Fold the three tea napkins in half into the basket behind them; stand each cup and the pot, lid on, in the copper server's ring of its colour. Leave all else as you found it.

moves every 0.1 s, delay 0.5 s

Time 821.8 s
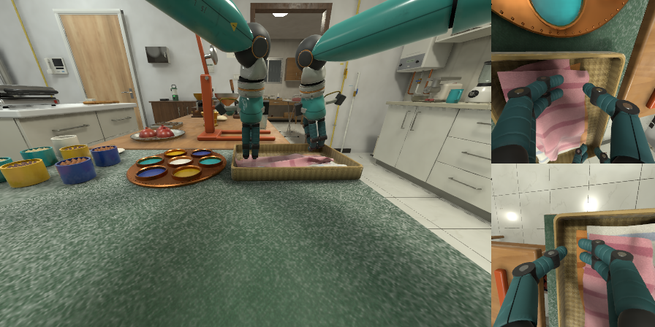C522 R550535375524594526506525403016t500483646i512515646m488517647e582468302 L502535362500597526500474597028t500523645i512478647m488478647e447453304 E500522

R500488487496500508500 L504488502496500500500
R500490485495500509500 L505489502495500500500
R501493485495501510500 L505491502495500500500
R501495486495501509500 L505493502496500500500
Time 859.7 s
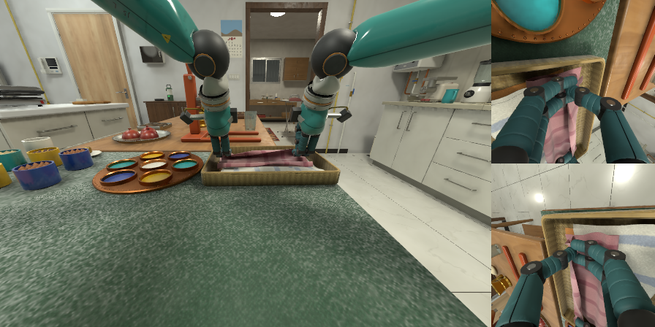C521 R537535361500587550500550413000t500497642i512505644m488506644e599469294 L484535362500587550500450587000t500497640i512498644m488502642e428445302 E500522

hold
hold
hold
R500500500499500500500 L500500500498500501500
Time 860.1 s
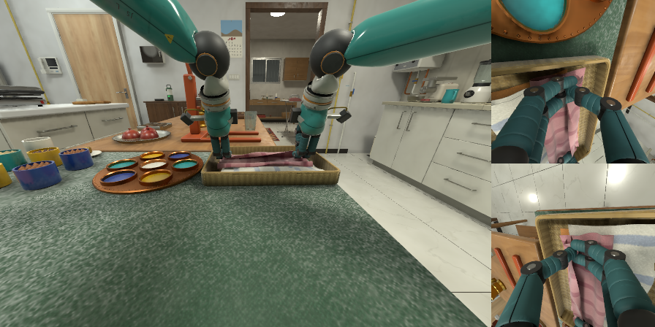C521 R536535361500588547500547412000t500497642i512505644m488506644e599469294 L484535362501588547500453588000t500497640i512498644m488502642e428446302 E500522

R500500501497500500500t500518488i500486492m500484492 L500500501497500501500t500485489i500515491m500511493
R500500502494500500500t500501498i500500499m500499498 L500499501494500500500t500504499i500499498m500495500
R500500502492500500500t500484503i500514502m500514502 L500499502492500500500t500522505i500483502m500479504
R500499502491500500500t500479504i500518503m500517503 L500498503491500500500t500527505i500479502m500478504
R500498502490500500500t500479504i500518503m500517503 L500498503491500500500t500531507i500474504m500480504
R499497503490500500500t500490501i500509501m500509501 L500498503490499501500t500523504i500481502
R499496503490500500500t500497500i500503500m500503500 L500497502490500501500t500506501i500494501
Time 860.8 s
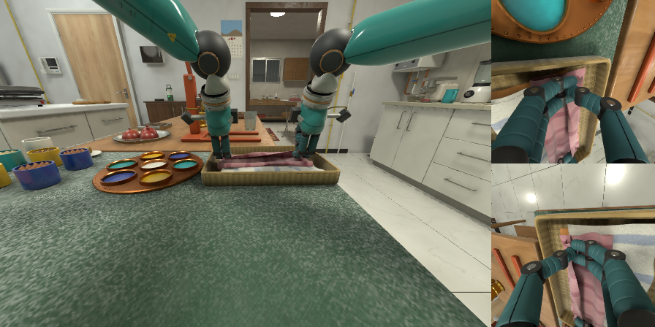C521 R536535361500590544500544410000t500497642i512505644m488506644e598468295 L484535362500590544500456590000t500498640i512498644m488501643e429446302 E500522

R499497502490500500500 L501496502491500500500t500498500i500501500
R499497502490500500500t500501500 L501496502491500500500t500495500m500499500
R499497502490500500500 L501497502490500500500i500503500
R499496502490500500500 L501497502490500500500
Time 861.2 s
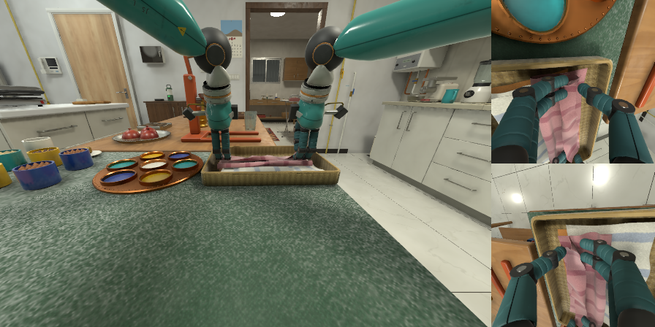C521 R537535361500595531500531405028t500476646i512522647m488522647e593468297 L484535362500595531500469595028t500524645i512478646m488480646e431449303 E500522

R499496502491500500500 L501496502491500501500i500501500
R499496502492500500500 L501495502492500500500
R499497501493500500500 L501497501494500500500
R499498500496500500500 L500498500496500500500
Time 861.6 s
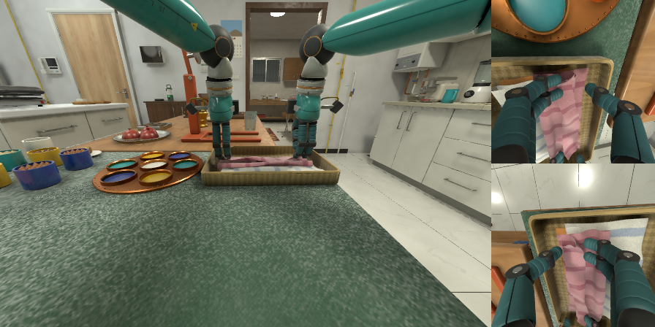C521 R536533362500599516500516401030t500475645i512523647m488523647e587468300 L485533362500599516500484599031t500525646i512476647m488477646e435452304 E500522

hold
hold
hold
hold
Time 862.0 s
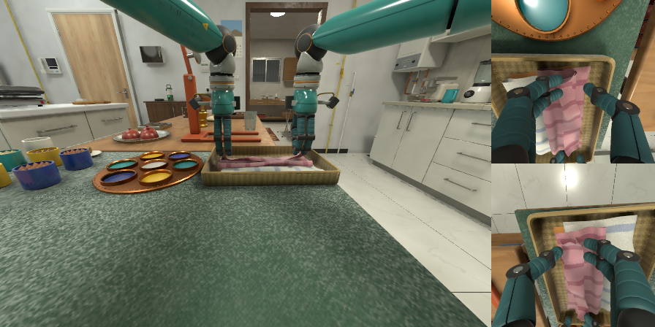C521 R536531363500600503500503400030t500476645i512523647m488523647e580468302 L485531363500600503500497600030t500524646i512477647m488477646e440456304 E500522

R500501500499500500500 L501500499t500496500i500504500m500504500
R499502499 L501500496t500492497i500506498m500506498
R497503498499500500500 L501501493501500500500t500497500i500503500m500503500
R496505497499500500500 L501502490t500492497i500507498m500506498
